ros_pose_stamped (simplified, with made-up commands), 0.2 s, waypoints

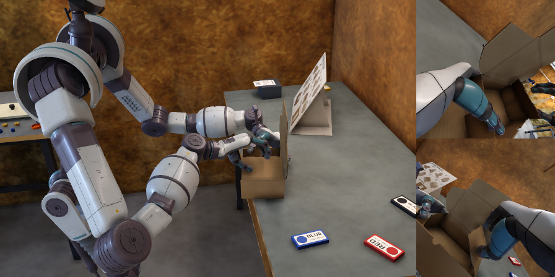R 598 -30 147, 61 12 -79, 76 22 62, 53, tips 21 23 153, 30 96 155, 6 96 154. L 656 144 53, -36 -91 -21, -92 31 23, 119, tips 32 14 151, 30 -130 153, 6 -130 154. Base. Camera 487 -1345 946, -4 88 -47, 100 0 -7
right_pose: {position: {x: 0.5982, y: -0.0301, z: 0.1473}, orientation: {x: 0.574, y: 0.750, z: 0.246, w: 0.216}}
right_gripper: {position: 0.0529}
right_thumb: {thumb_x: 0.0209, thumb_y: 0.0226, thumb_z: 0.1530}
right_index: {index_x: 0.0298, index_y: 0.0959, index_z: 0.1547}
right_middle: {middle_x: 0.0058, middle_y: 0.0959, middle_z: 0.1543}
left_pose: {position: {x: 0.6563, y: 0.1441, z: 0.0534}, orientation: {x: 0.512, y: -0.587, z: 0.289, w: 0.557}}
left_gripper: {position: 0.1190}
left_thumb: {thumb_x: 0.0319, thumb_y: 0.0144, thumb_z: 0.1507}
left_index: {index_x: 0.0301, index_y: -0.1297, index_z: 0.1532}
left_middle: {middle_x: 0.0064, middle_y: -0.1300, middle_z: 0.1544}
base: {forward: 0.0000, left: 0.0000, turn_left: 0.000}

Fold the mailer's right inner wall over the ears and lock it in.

right_pose: {position: {x: 0.6050, y: -0.0342, z: 0.1362}, orientation: {x: 0.537, y: 0.793, z: 0.176, w: 0.228}}
right_gripper: {position: 0.0564}
right_thumb: {thumb_x: 0.0228, thumb_y: 0.0186, thumb_z: 0.1530}
right_index: {index_x: 0.0298, index_y: 0.0965, index_z: 0.1547}
right_middle: {middle_x: 0.0058, middle_y: 0.0958, middle_z: 0.1545}
left_pose: {position: {x: 0.6557, y: 0.1437, z: 0.0468}, orientation: {x: 0.505, y: -0.590, z: 0.297, w: 0.556}}
left_gripper: {position: 0.1089}
left_thumb: {thumb_x: 0.0184, thumb_y: 0.0076, thumb_z: 0.1518}
left_index: {index_x: 0.0301, index_y: -0.1296, index_z: 0.1532}
left_middle: {middle_x: 0.0058, middle_y: -0.1265, middle_z: 0.1555}
base: {forward: 0.0001, left: 0.0000, turn_left: 0.000}
